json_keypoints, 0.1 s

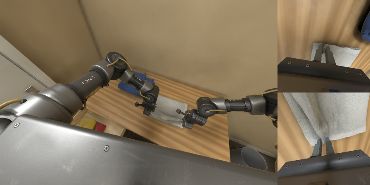R 397 -271 833, 21 -4 -98, 96 -19 21, 14. L 427 -1 834, 21 -4 -98, 96 -19 21, 13. Base. Head 12 56. Camera 120 14 1533, 55 12 -83, 21 -98 0
{"right": {"points": [372.4, -266.3, 949.8, 381.1, -268.1, 828.9, 413.9, -274.4, 836.2]}, "left": {"points": [402.2, 3.5, 951.4, 442.9, -3.8, 837.6, 411.4, 2.4, 830.7]}, "base": [0.0, 0.0, 0.000], "head": [0.209, 0.979]}

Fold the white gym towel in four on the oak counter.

{"right": {"points": [372.6, -266.4, 950.9, 374.0, -267.2, 828.6, 419.4, -275.9, 838.3]}, "left": {"points": [401.5, 3.2, 951.8, 447.7, -5.2, 839.2, 405.0, 3.1, 829.8]}, "head": [0.211, 0.976]}
